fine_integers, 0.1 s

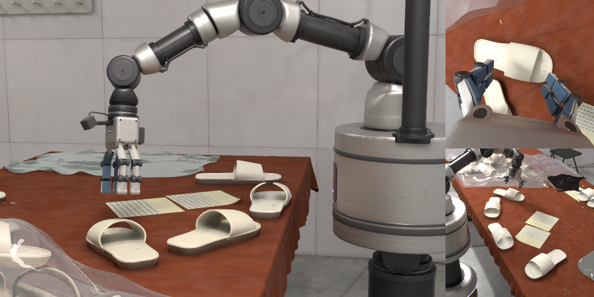R 582 365 123, -3 22 -98, 68 -71 -18, 108. Camera -63 1650 428, 30 -94 -15, -95 -30 -1
58244,36509,12314,-27172,-10821,-750,10781

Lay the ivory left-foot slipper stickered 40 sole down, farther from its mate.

58277,36824,11314,-27173,-10805,-758,10783
